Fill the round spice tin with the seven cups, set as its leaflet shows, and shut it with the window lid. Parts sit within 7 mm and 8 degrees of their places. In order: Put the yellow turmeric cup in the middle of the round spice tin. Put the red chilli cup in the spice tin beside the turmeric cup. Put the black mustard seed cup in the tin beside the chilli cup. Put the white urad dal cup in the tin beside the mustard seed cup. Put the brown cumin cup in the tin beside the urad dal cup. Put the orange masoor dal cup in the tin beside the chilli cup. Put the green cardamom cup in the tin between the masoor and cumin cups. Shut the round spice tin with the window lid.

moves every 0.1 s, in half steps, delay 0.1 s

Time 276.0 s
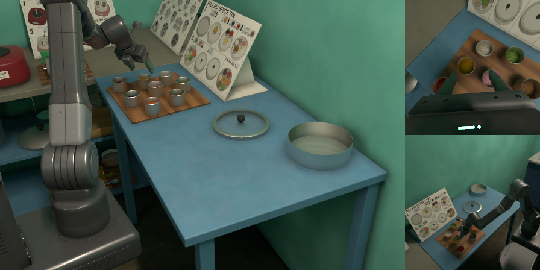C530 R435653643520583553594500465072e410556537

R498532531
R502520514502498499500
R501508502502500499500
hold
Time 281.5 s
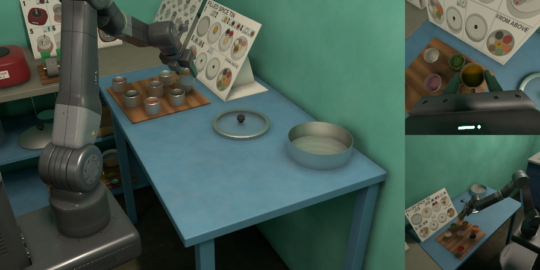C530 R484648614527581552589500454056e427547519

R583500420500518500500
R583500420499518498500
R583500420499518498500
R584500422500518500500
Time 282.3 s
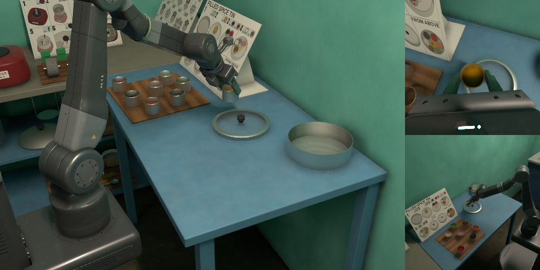C530 R520649580541581543572500431056e439546509

R583500420500520500500
R583500420499520498500
R584500422499518498500
R581500421500518500500
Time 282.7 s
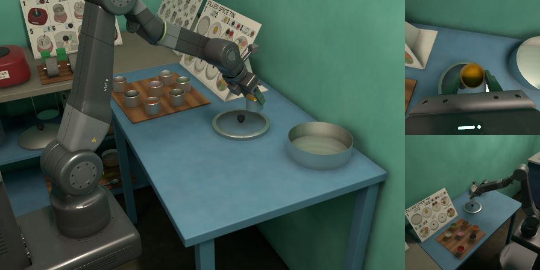C530 R537649565546581537563500423056e444547507

R581500421500520500500
R581500421499520498500
R581500421499518498500
R581500421500518500500
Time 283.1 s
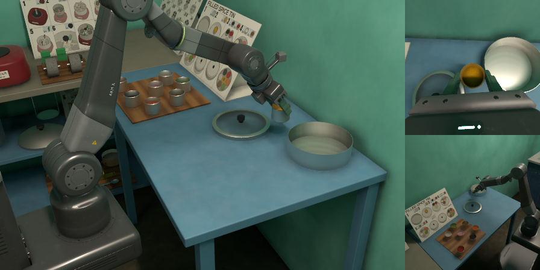C530 R557650546551581530550500414056e456551503

R579500422500518500500
R574500429499518498500
R557498445499514498500
R536498462500508500500
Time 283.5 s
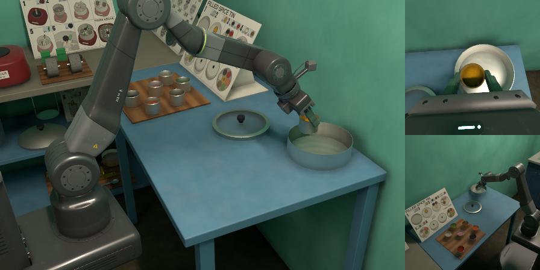C530 R574650530554581523539500408056e465555500

R516498482500504500500
hold
hold
hold
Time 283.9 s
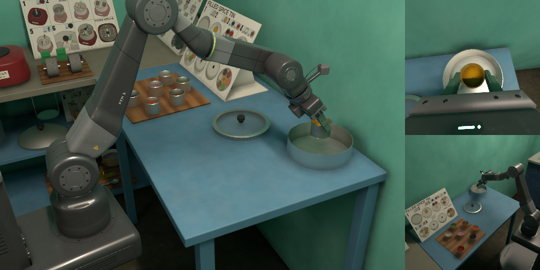C530 R578650526555581521536500407056e467556500

hold
hold
hold
R496498502
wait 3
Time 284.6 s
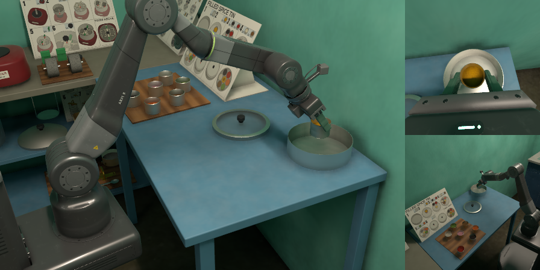C530 R577650526555581521536500407056e466556500

R499506503
R502514504
R501526502
R500532500
R497540499
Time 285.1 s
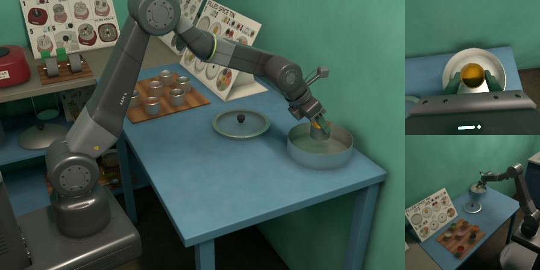C530 R578655527555581521536500407056e469558501

R497544499
R497538499
R498528501
R498518501
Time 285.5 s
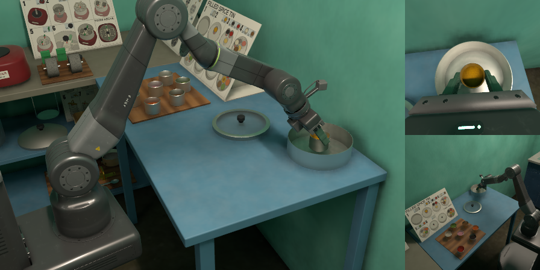C530 R578663527555581521536500407056e472560502

R498510501
R497504499
hold
hold
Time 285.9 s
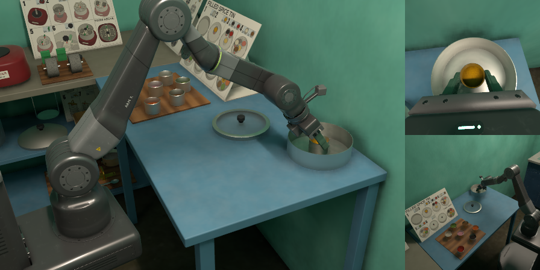C530 R578666527555581521536500407056e473561503

R497500499500500500510
R497500499500500500505
hold
hold
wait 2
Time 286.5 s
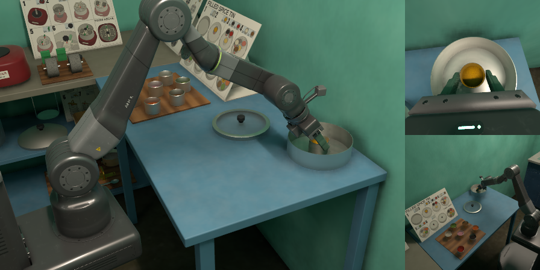C530 R578666527555581521536500407061e473561503

R498488501
R498472501
R491450504500498500500
R478428514500496500500
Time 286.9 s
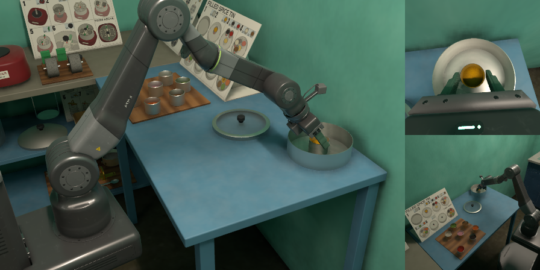C530 R577662527555581522537500407061e471559502

R453432532500490500500
R426462550500484500500
R409488562500480500500
R406498565500480500500
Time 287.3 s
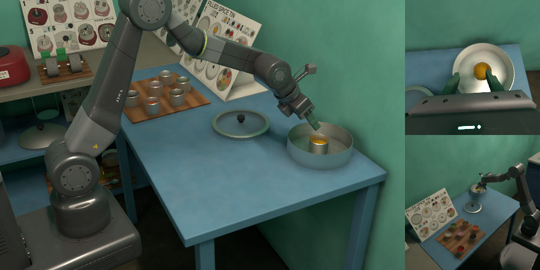C530 R568652534553581525543500410061e461553501

R406498565500478500503
R404498566500478500500
R403498564500480500500
R403500564500480500500
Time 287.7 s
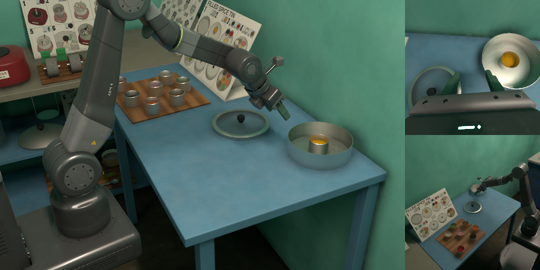C530 R548651548549581533557500418061e450548503

R405500563501478502500
R405498563501478502500
R405498563500478500500
R403500562500478500500
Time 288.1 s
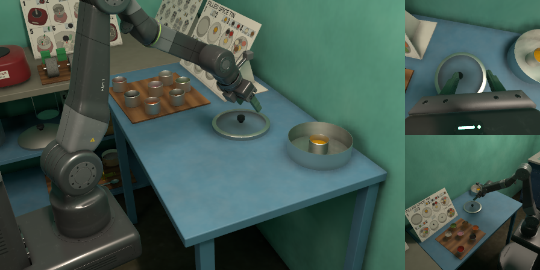C530 R525651564542581541570500429064e437544504

R403500562501478502503
R403498564503480501500
R405498563503480501500
R405498561500478500500
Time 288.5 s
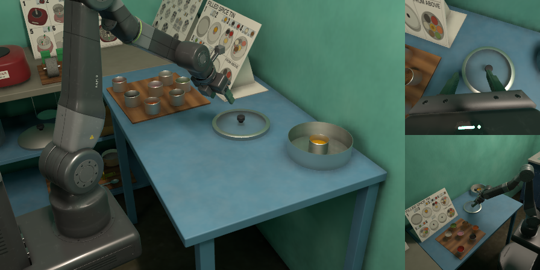C530 R504652578535581547581500441067e430543505

R405500563500478500500
R403500564501478502500
R403500562501478502500
R405498561500478500500
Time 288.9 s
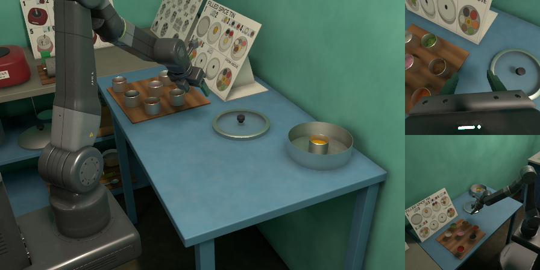C530 R483652592527581552589500454067e424543507

R405500561500480500503
R405500563501480502500
R405498561501478502500
R405498561503478501500
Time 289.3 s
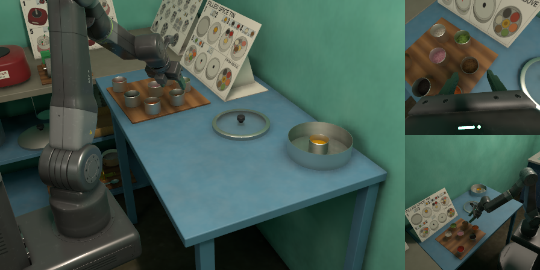C530 R462652605519581556595500469070e419544511

R405498561502478499500
R405500561500478500500
R405498561501478502500
R406500560501480502500
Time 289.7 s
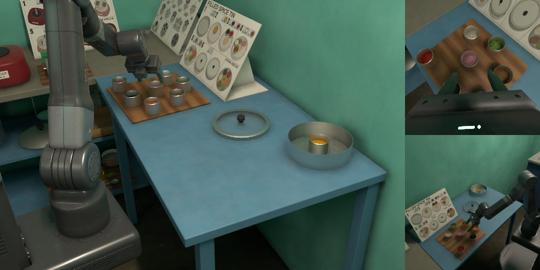C530 R441652619510581558599499485070e413546518

R406498559501480502503
R406500559500478500500
R413508560500480500500
R425524559501484502500
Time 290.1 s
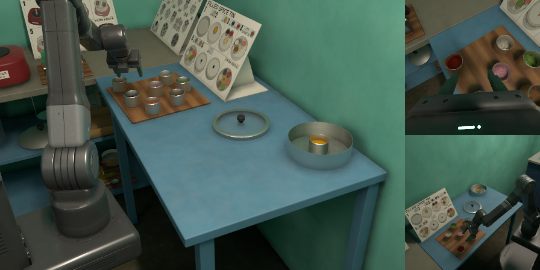C530 R421652633500581559600499500071e407550527

R449532548501488502500
R477532532
R494524516
R501510506
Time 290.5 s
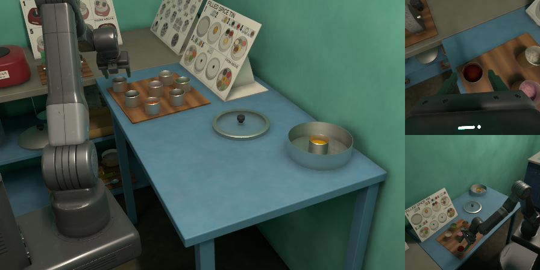C530 R411659642496581558600500507073e405555535

hold
R501498497
hold
hold
hold
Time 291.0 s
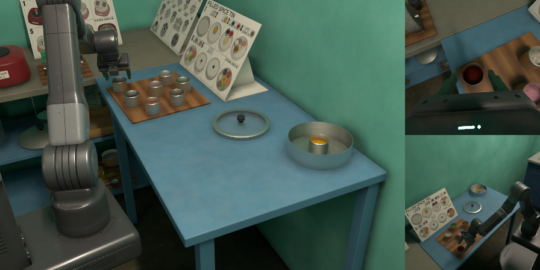C530 R411660643496581559600500507073e405555536

R503498497
hold
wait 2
R500508500
R500518504
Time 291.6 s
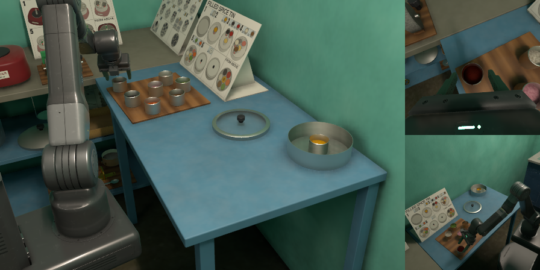C530 R412660642496581559600500507073e405555536

R499522507
R498520505
R499512503
hold
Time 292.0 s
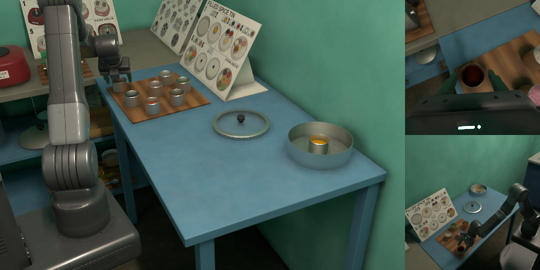C530 R411665644496581559600500507073e405558539

R501498497
R501498497500500500460
R501498497500500500460
R501498497502500499460
